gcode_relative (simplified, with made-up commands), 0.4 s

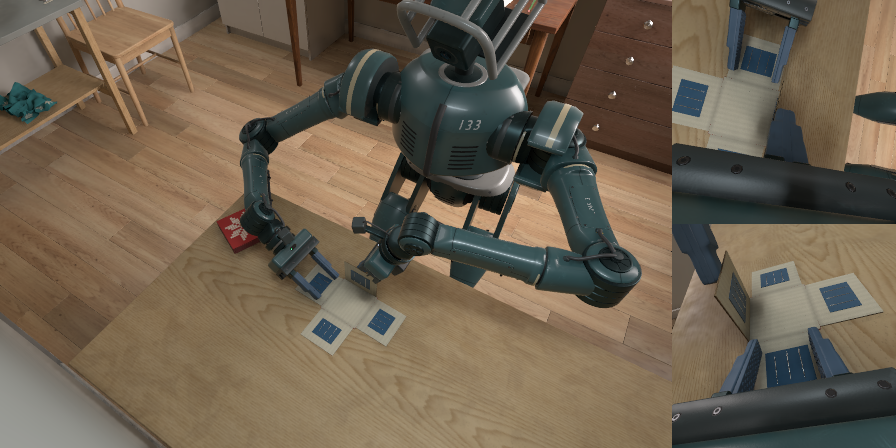R 454 -92 16, 8 87 -48, 100 -9 1, 55. L 404 -19 77, 0 -51 -86, -100 2 -1, 0. Base. Camera 884 242 878, -53 -36 -77, -53 85 -3

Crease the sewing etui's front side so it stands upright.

T2 G91 G1 X29.3 Y-2.0 Z-30.0 A0.0 B0.0 C0.0 S0.3
